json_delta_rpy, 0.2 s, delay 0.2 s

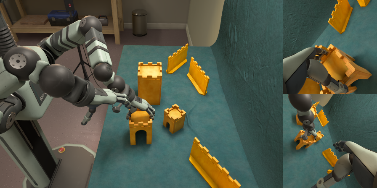R 459 -240 379, -1 1 -100, 77 64 0, 81, tips 13 -26 94, 18 104 95, 3 105 96, -10 106 92. L 535 -33 139, -5 0 -100, -99 -12 5, 81, tips 13 13 101, 18 -94 101, 3 -94 102, -11 -93 101. Camera 601 -641 822, -7 74 -66, 100 8 -1

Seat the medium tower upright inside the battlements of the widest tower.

{"right": {"position": {"x": -0.3, "y": 0.5, "z": 0.7}}, "left": {"position": {"x": 0.0, "y": -0.3, "z": 24.2}, "grip": 0.98}}
